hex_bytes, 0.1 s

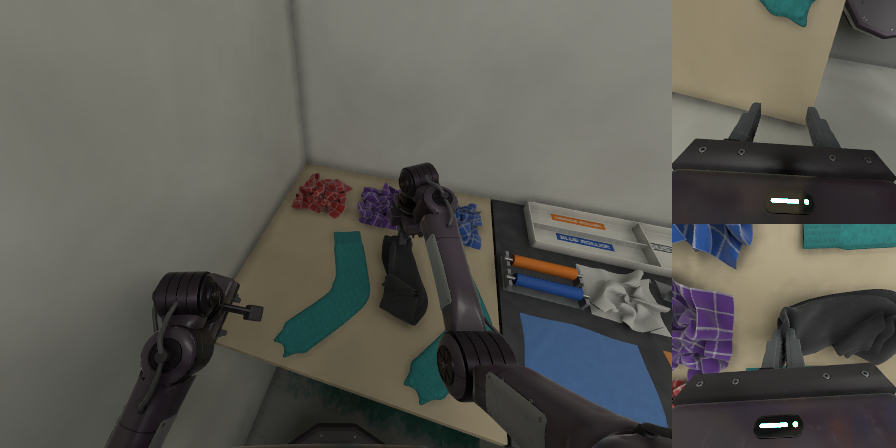R 180 601 473, 1 100 2, 12 2 -99, 5. L -229 575 246, -6 96 27, -27 24 -93, 58. Base. Head 0 49. Camera 1466, 0 75 66, 100 0 0

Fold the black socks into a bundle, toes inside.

7F28457AC8348087FFFA6800800800800800800789800800800800800
